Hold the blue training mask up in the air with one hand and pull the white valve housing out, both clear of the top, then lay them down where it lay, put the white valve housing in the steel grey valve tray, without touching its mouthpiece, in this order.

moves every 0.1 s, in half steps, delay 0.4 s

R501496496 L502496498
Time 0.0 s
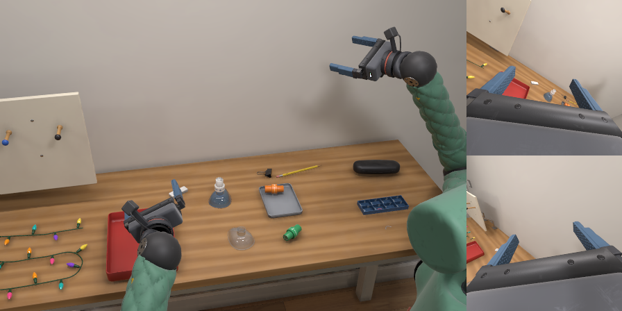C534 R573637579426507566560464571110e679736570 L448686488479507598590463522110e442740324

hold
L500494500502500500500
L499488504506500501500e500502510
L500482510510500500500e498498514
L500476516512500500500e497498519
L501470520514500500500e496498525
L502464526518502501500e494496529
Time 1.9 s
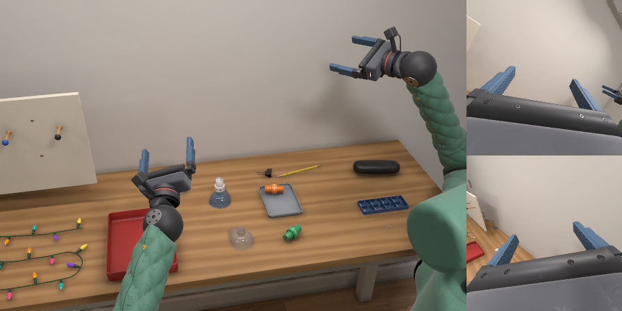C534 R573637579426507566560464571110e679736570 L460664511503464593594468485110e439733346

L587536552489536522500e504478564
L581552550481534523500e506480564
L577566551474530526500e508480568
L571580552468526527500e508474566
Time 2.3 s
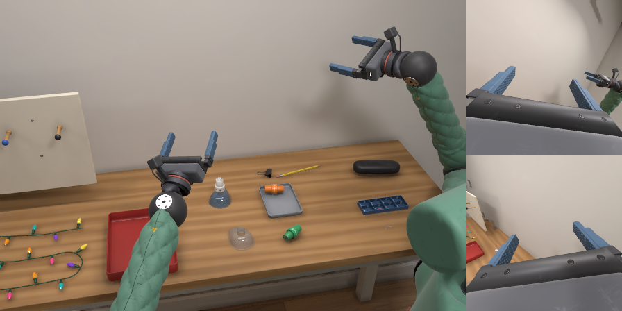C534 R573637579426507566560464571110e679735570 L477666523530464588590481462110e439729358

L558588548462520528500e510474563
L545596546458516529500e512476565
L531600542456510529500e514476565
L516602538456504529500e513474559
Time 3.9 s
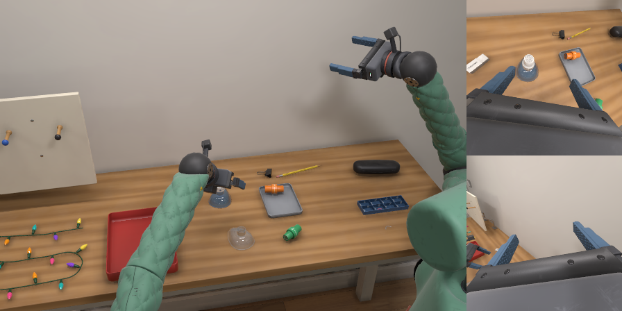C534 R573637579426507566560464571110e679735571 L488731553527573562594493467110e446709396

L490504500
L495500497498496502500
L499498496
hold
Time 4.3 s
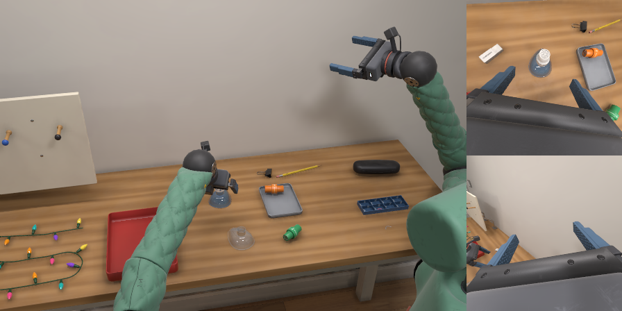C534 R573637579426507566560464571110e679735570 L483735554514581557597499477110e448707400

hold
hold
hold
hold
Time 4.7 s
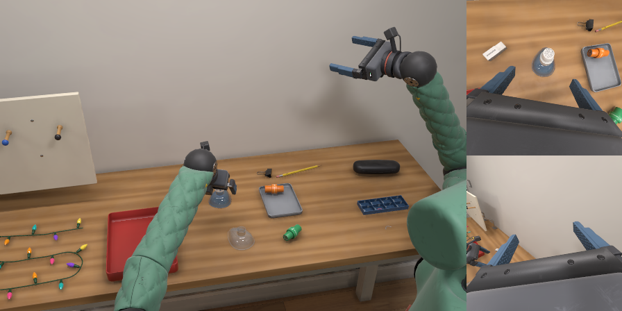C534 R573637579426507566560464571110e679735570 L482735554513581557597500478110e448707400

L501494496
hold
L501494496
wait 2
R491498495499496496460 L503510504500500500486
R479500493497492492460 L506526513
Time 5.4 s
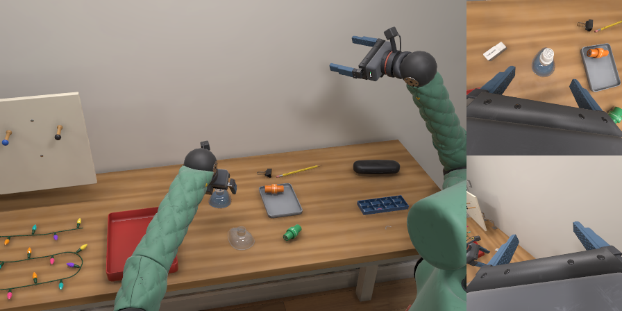C534 R573637579426507566560464571110e679735570 L482735554513581557597500478110e448707400

R456502491496484486460 L508550529
R439504485493476481500 L510564541502498502500
R429506483490472477460 L513566543
R426508481490470475476 L512556537
R424512481490470473500 L508540527500500500500
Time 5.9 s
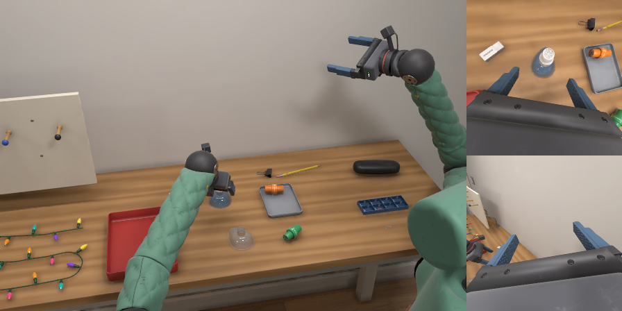C534 R568638579422513562554462575089e679731571 L483740557513581557597500478096e450710403

R426514481490470475500 L504524516500500500460
R426520479490470475500 L503508508500500500460
R428526481490470475500 L502500500500500500462
R429532483492470475500 L502496498
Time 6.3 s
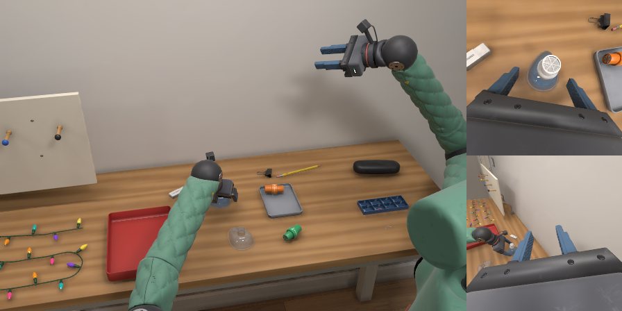C534 R551641576415533541527461588046e678716574 L485754566513581557598500478096e454716409

R426538481490468475500
R428542481490470475500
R430548480490470475500
R430552480490470475500
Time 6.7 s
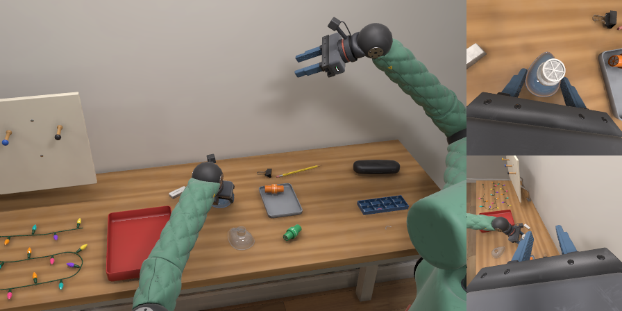C534 R537646573416549523504463593046e677700576 L486755566513581557598500478068e455717411

R431558482490470475500e460418504
R433562482490470475500e450422506
R433566482490470475500e440422505
R435566484492470475500e430422505
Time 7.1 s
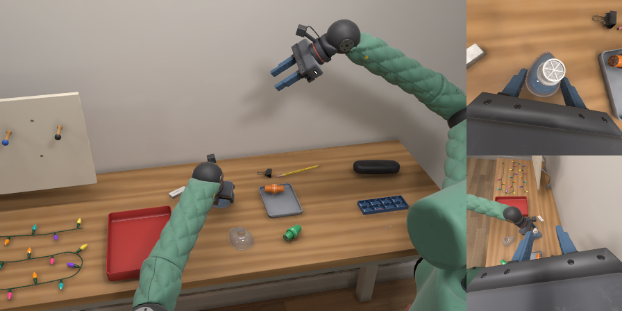C534 R522657569423564501478472593046e673684577 L485755566513581557598500478068e455717411

R433568482492470475500
R437564483490472477500
R441560485490474477500
R456544489493480483500
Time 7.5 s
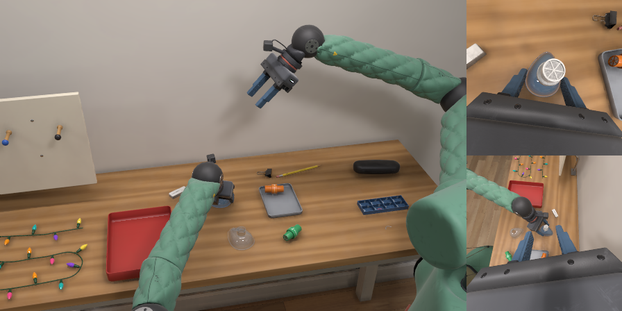C534 R508671566438576482454484588046e662667578 L485755566513581557598500478068e455717411

R472526490497488490500
R491510493499494496500
hold
R501494496500500500500
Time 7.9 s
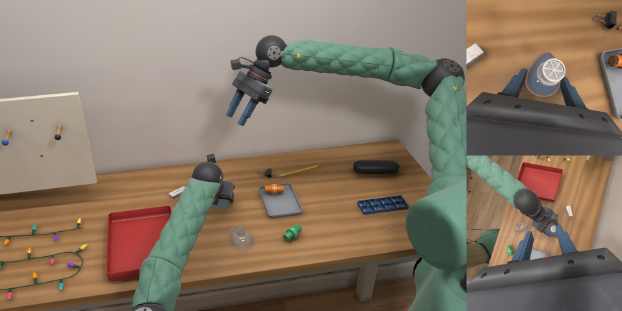C534 R496684564456583467438498578046e646655578 L485755566513581557598500478068e455717411

hold
hold
hold
hold
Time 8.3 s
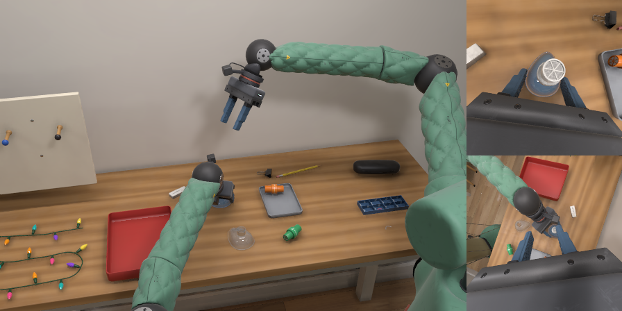C534 R494685563458584465436500576046e643654578 L486754566513581557598500478068e455717411

hold
R505494495 L504494499
hold
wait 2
L499484496
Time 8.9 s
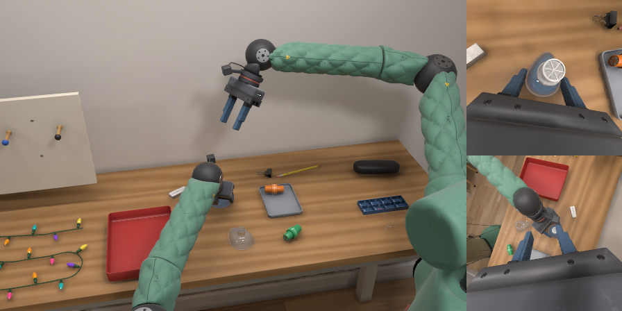C534 R494685563458584465436500577046e643654578 L485755566513581557598500478068e455717411

L499466496
L497442490502508500500
L495430483500518500500
L490438473500528500500
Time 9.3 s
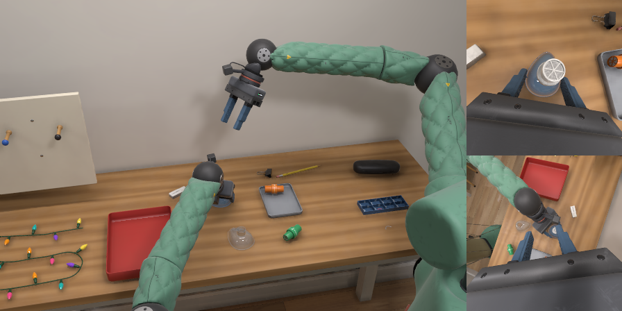C534 R494685563458584465436500577046e643654578 L486753567513581557598500478068e455716411

L489454469500536500500
R495508493 L487466466500538500500
R486526486 L489466465500538500500
R474552476e465506507 L487466466500538500500
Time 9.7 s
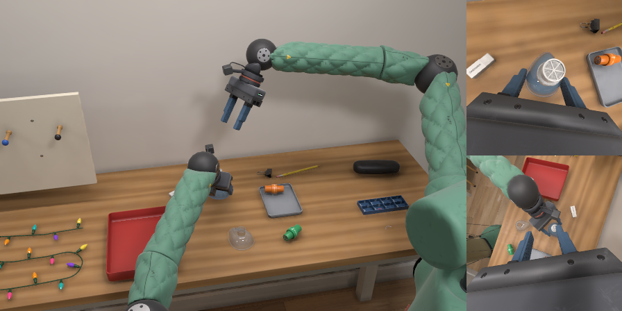C534 R494685563458584465436500577046e643654578 L484742564519581555595500467068e453712409

R463572467e455506509 L487466466500538500500
R458582462e447504508 L487468466500536500500
R458582462e446502506 L489470467500534500500
R469562470 L492476475500526500500
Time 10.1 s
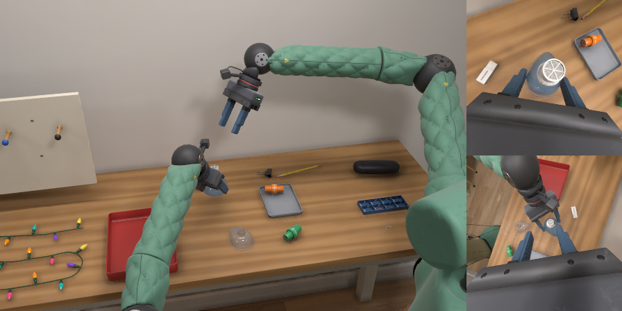C534 R491691561458584465436500577046e641654578 L482735557533581548582500443068e452712406

R481540481 L498484484500516500500
R492516489 L498490490500508500500
hold
hold
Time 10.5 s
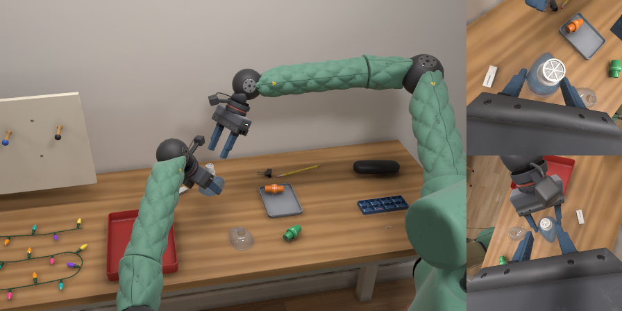C534 R483707554458584465436500577046e633654579 L479730551544581540567500426068e451712406

hold
hold
hold
R497508492
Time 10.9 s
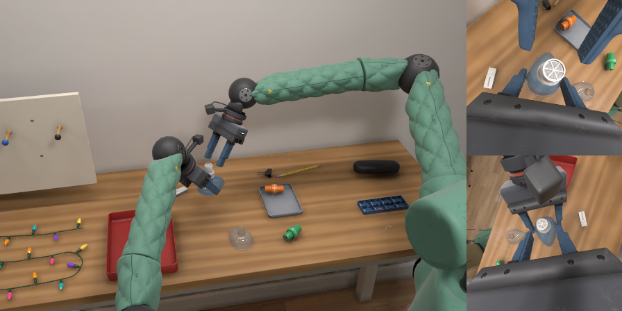C534 R482710553458584465436500577046e631654579 L478729550545581538564500423068e451711406

R492520487
R487530484
R485532482500498500500
R487530484
R490520487500500500500
R497508492
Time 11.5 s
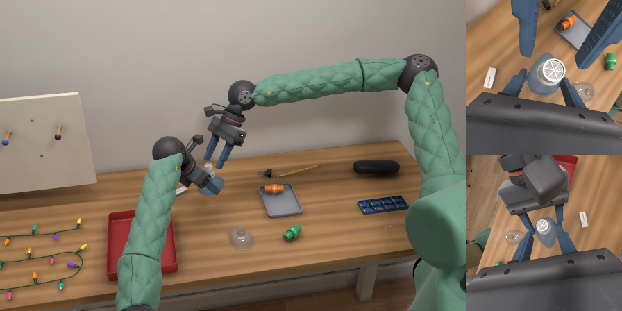C534 R480714551458584465436500577046e629653579 L479729550545581538564500423068e451711406

hold
hold
R502496498500500500472
hold
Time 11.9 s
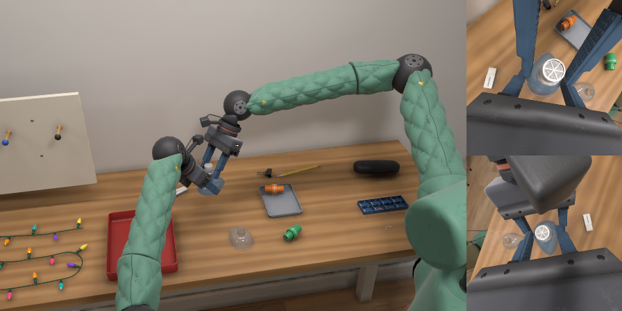C534 R478719549459584465435500576046e626653579 L479729550545581538564500423068e451711406

hold
hold
hold
hold
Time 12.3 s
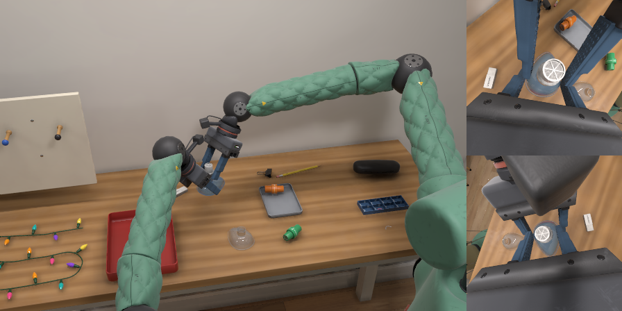C534 R478719549459584465435500576033e626653579 L479729550545581538564500423068e451711406

R501490496
R501482496
R501474496
R501466496
R502462498
R502460498
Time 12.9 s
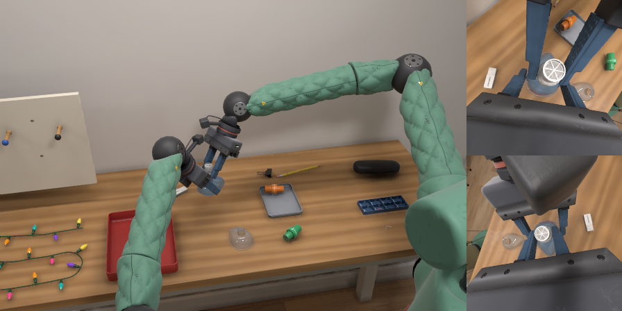C534 R478718549459584465435500576031e626653579 L479729550545581538564500423068e451711405

R502466500e490504502
R502478498e488504502
R502490498e486504502
Re486502502
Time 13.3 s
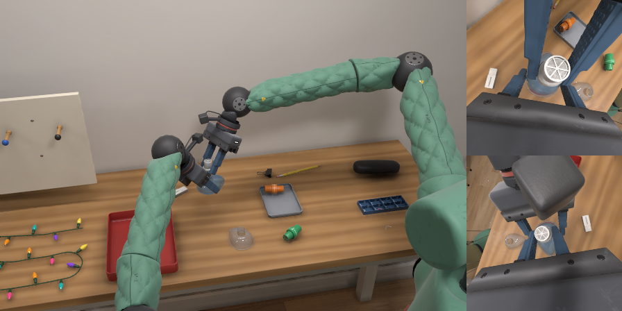C534 R478712549458584465435500576031e626651578 L478729550545581538564500423068e451711405

hold
hold
hold
hold
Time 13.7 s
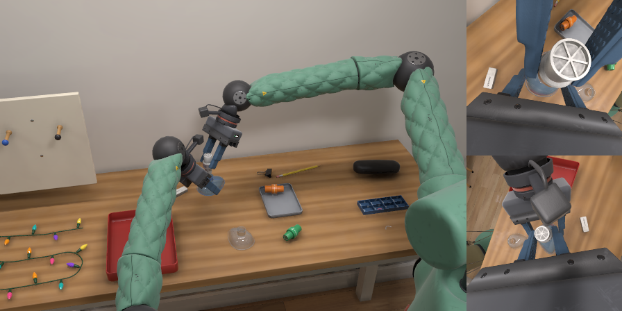C534 R478710549459584465435500576031e627651578 L479729550545581538564500423068e451711406

R501496496
hold
R499496496
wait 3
R511496504 L502500502500496500500
R520498513 L505504505500490500500
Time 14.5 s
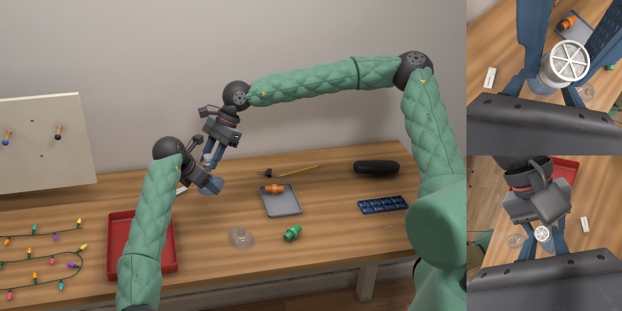C534 R477710549459584465435500576031e626651578 L479729550545581538564500423068e451711406

R534504527 L510510515500482500500
R544516538 L513514520500474500500
R548536547 L514520526500468500500
R544554550e528552514 L514522528500466500500
R542568550e524554512 L514524528502464500500
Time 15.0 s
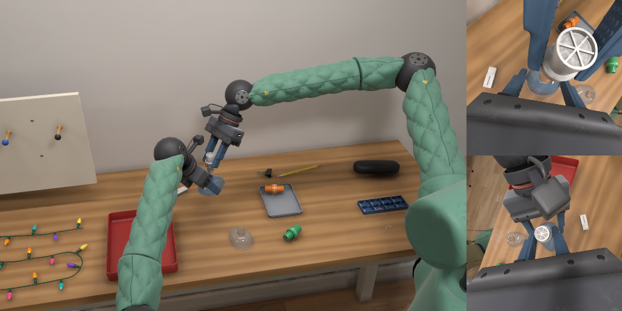C534 R481711552459584465435500576031e631653579 L479731552542581541569500428068e451712406

R540570549e522550511 L514522528502464500500
R538570547 L514520528500464500500
R537570545 L514522528500464500500
R532572536 L514532526500466502500
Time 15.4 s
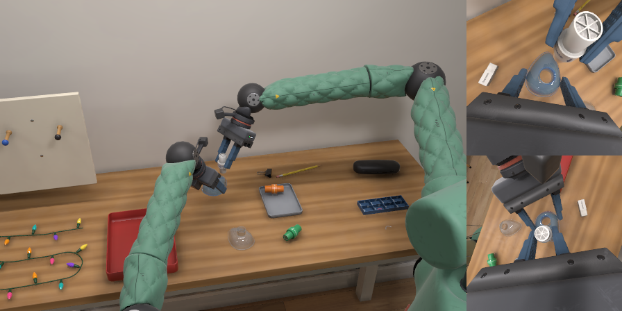C534 R490721563459584464435500576031e640663581 L482736558532581549584500446068e452712407

R522570523 L514542522500470502500
R510562511 L510552513500480500500
R505552503 L503554504
R502536498 L499544496
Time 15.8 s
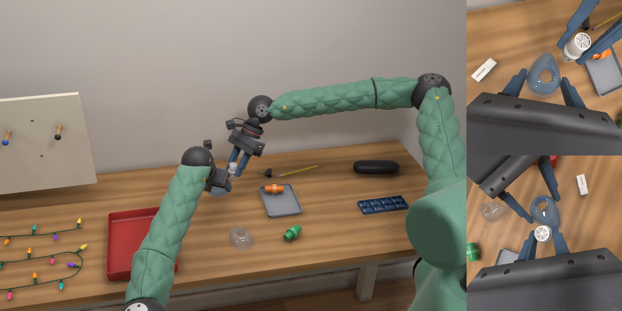C534 R497737572458584464435500576031e646672582 L485742565518581556595500469068e453710410

R501518496 L499524496
R501506496e486508504
R502500498e488508504 L502500498
Re484500502
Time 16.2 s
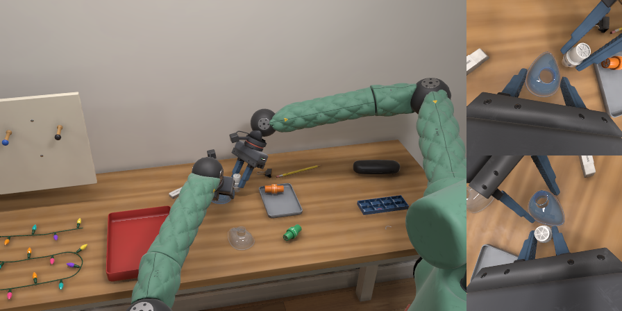C534 R498749574459584464435500576031e645674583 L486753567514581557597500477068e455715411

hold
hold
L502496498
hold
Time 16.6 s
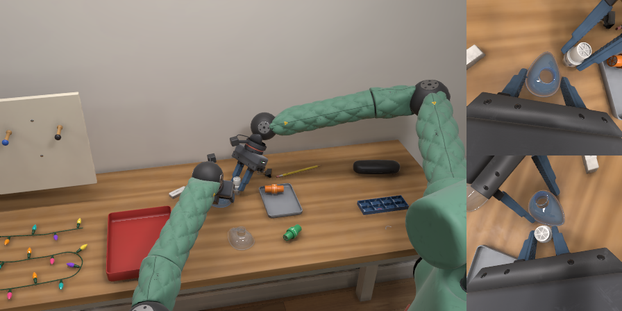C534 R499750574458584465435500576031e645676583 L486754567514581557597500477068e455715411

R502496498 L502498498
R502498498
L502500498500498500524
hold
L502500498500500500500
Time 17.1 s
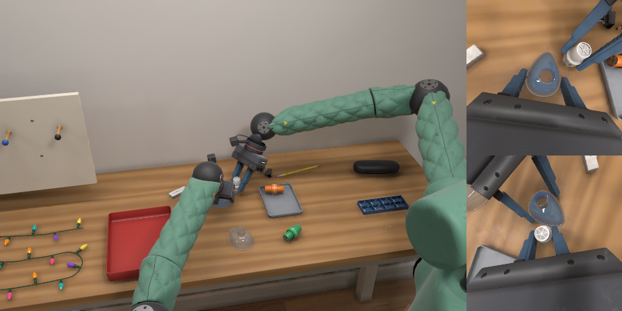C534 R498750574459584465435500576031e645675583 L486754567514581557597500477068e455716411

hold
hold
hold
R502500498502502500518 L499492494
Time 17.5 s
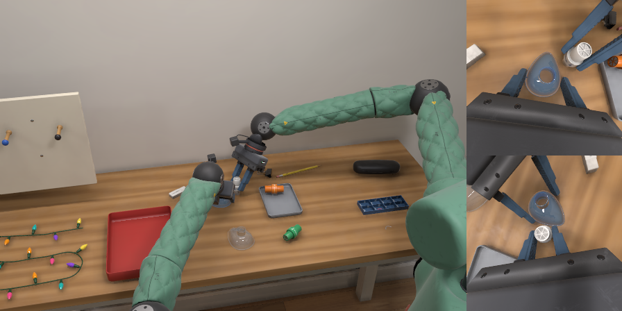C534 R498750574458584465435500576031e645675583 L486755567513581557598500478091e455716411

L498482486
R502500498500500500500 L494460473
L491438457
L490420445
L488410437
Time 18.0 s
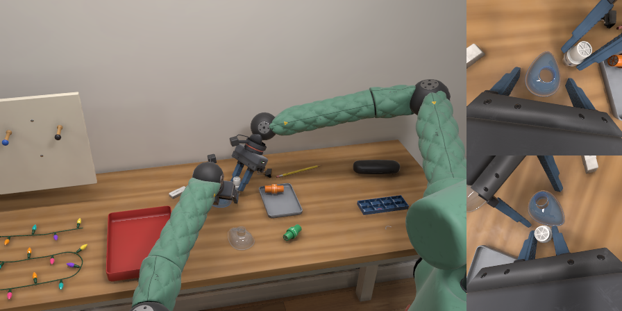C534 R498750574458584465436500577034e645675583 L486754566513581557597500478092e454715410

L488410437
L487414441
L489432453
R502496498 L495452466
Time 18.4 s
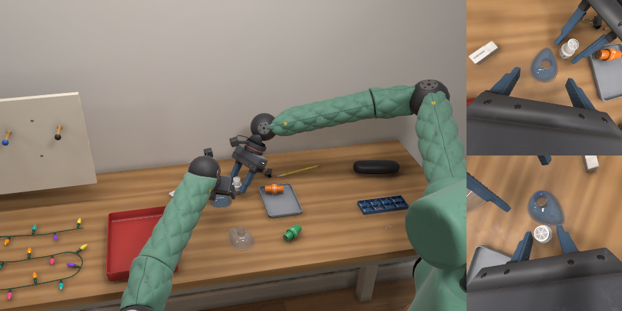C534 R498750574458584465436500576049e645676583 L484740556513581557598500478092e449708401

L497470478
L500486490
hold
hold
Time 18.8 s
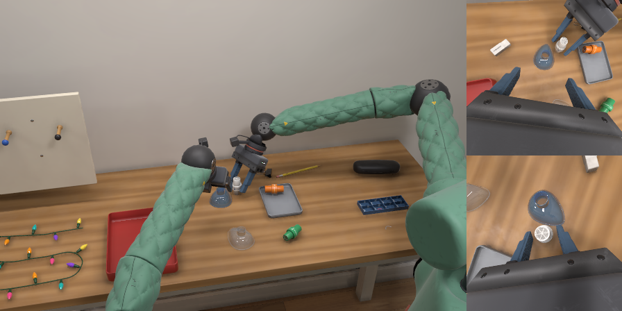C534 R499750574458584465436500576049e645676583 L481725546513581557598500478092e445701393

hold
hold
hold
hold
L499498496
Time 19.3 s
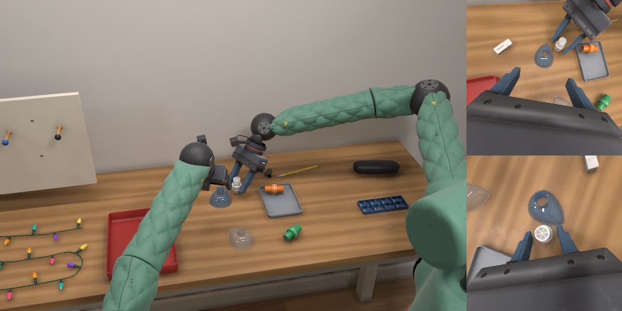C534 R498750574458584465435500576049e645676583 L481724545513581557597500478092e445701393

hold
hold
L502496498
R502494498500500502470
hold
R502496498
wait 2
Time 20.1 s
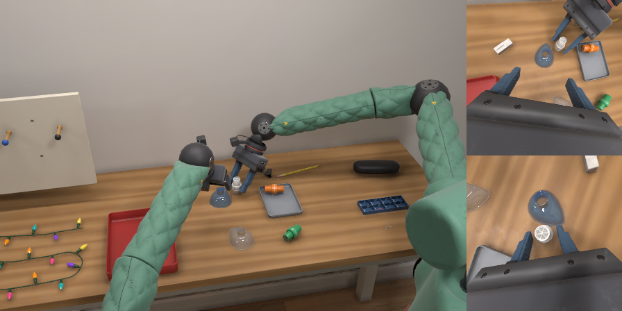C534 R499750574458584465436500576049e645676583 L481725545513581557597500478092e445701392

hold
R502484498
R505468495
R520448487502506500500
R541440478502512498500
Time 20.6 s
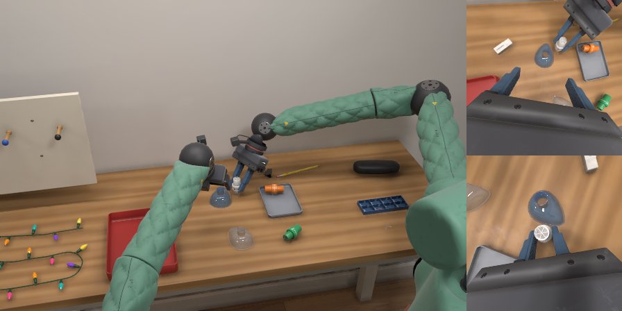C534 R499750574458583465436500576031e646676583 L481725545513581557597500478092e445701392

R568454465500518500500 L504496497
R586478456498524500500
R594496453498526500500
R596498451500526498500
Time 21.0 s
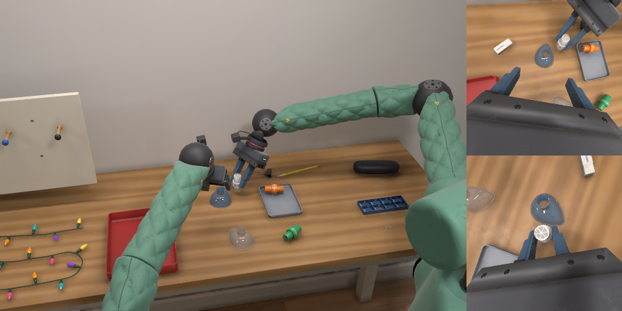C534 R501744573457584467438499578031e652677582 L481725545513581557597500478092e445701392

R592502452500526498500e582632465
R584510455500524498500e571616461
R562530466500516498500e550578468 L499496496
R534546483500508498500e530538481
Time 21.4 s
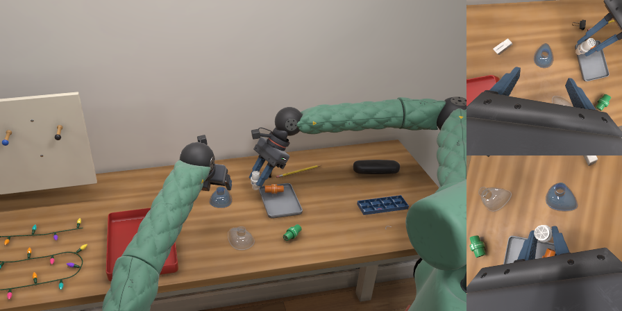C534 R521739564451584475454499589031e674700577 L481725545513581557598500478092e445701393

R509538495e507510495
R502526498e500502500 L500498498
R502512498e498496502
hold
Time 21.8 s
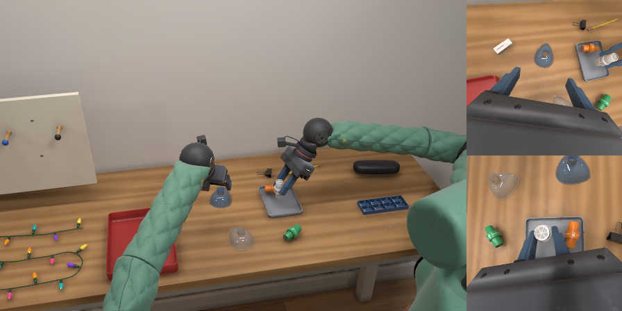C534 R533744557449584481465499594031e686720570 L481725545513581557598500478092e445701392

L502496498
L502496498
R500496498
R502498498
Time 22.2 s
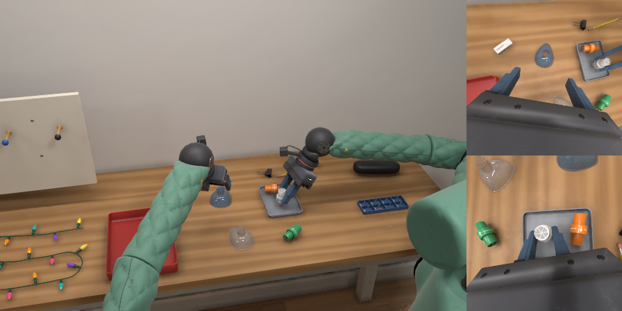C534 R534749558449584481466500594031e687721570 L481725545513581557597500478092e445701392

R502498498500500502520
hold
R502498498500500500500
hold
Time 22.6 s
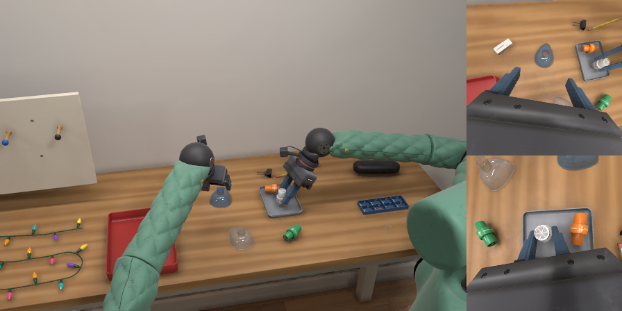C534 R534749557449584481466500594031e686721570 L481725545513581557597500478092e445701392

R502496498
R508486499
R517472504
R529448508
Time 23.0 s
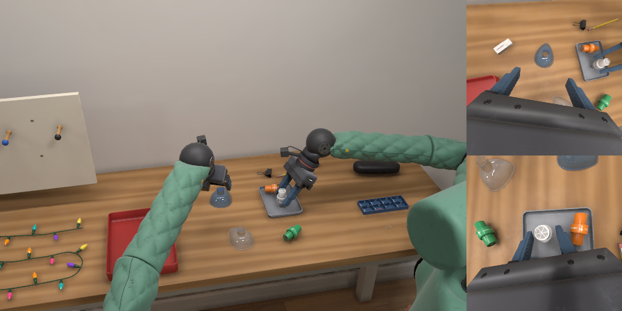C534 R534749557448584481466500594051e687721570 L481725545513581557597500478092e445701392

R542428512
R553414514
R555410516e510520488
R553410516e507510493
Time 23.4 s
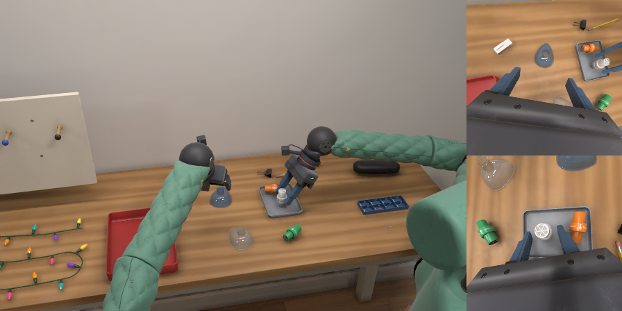C534 R536746558448584481466500594051e688725568 L481725545513581557597500478092e445701393

R549418515e502504498
R538436510
R523460507
R510480502
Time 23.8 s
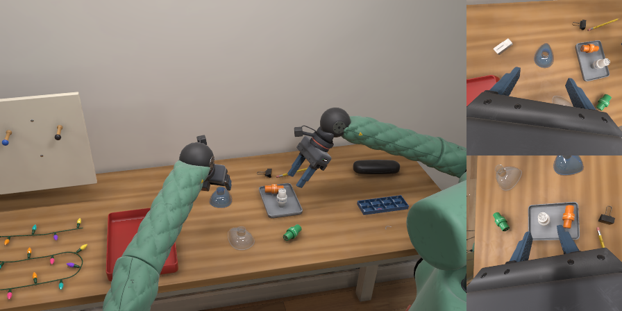C534 R546729562448583482466499594051e691731565 L481725545513581557597500478092e445701392

R504490497
hold
hold
R502496498
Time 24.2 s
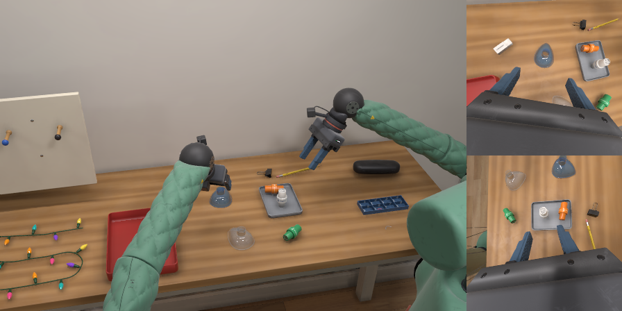C534 R553718564448584481466500594051e691732564 L481725545513581557597500478092e445701393

hold
hold
hold
hold
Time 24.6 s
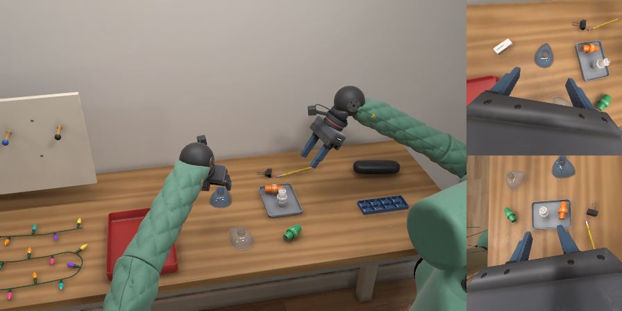C534 R553718564449584481466500594051e691732565 L481725545513581557597500478092e445701393

hold
hold
hold
hold
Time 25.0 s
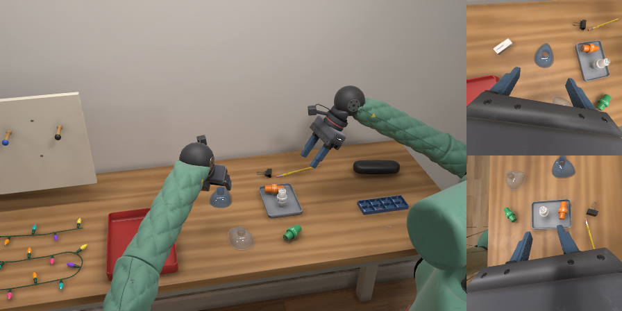C534 R553718564449584481466500594051e691732565 L481725545513581557597500478092e445701392

hold
